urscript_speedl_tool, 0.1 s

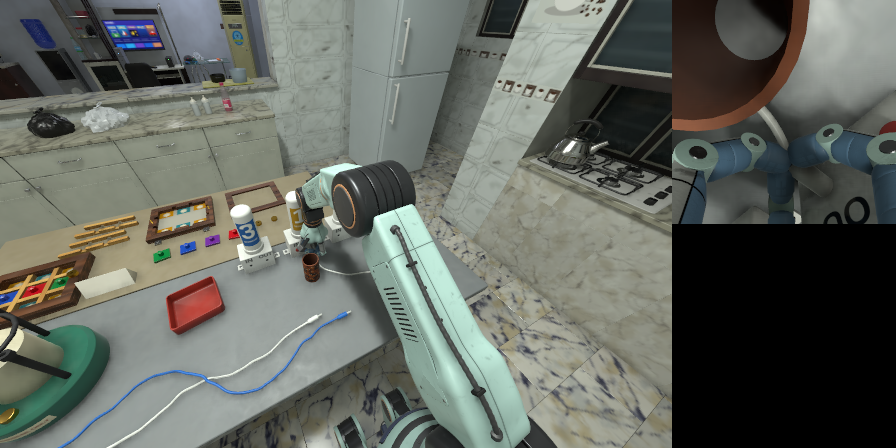R -74 647 542, 1 100 -1, -62 1 78, 0, tips 0 -3 132, 11 5 131, -8 2 131. Base. Camera 678, 0 68 73, 100 0 0

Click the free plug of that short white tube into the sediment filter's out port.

speedl(in_tool([0.000, 0.000, 0.000, 0.00, 0.00, 0.00]), a=5)
rq_move(215)
set_thumb([0.000, 0.000, 0.000])
set_index([0.000, 0.000, 0.000])
set_middle([0.000, 0.000, 0.000])
set_base([0.000, 0.000, 0.00])
